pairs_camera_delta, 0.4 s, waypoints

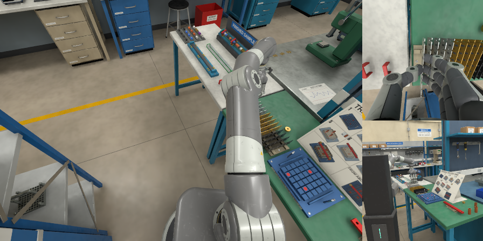R 408 -148 991, 6 70 71, 35 65 -67, 0, tips 0 -10 175, 30 9 177, 0 9 177, -30 9 178. Base. Camera 816, 0 -58 -81

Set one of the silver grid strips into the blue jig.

position x=+29 y=+21 z=-68 rotation rx=+0.2 ry=-7.5 rz=-9.9 thumb thumb_x=+0 thumb_y=+23 thumb_z=-14 index index_x=+0 index_y=-13 index_z=-6 middle middle_x=+0 middle_y=-13 middle_z=-6 ring ring_x=+0 ring_y=-15 ring_z=-6 | base forward=+0 left=+0 turn_left=+0.0
